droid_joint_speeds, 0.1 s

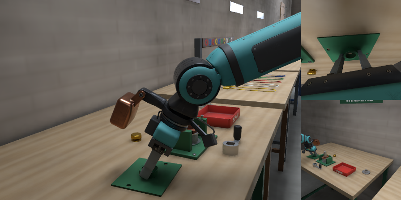R joints -5 3 109 -7 40 14, 770 39 21, 47 -4 -88, 9 100 0, 42. Camera 678 568 302, 15 -96 -23, -99 -14 -5

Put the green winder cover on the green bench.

[-0.01, -0.01, 0.02, -0.04, -0.04, 0.03, 0.50]
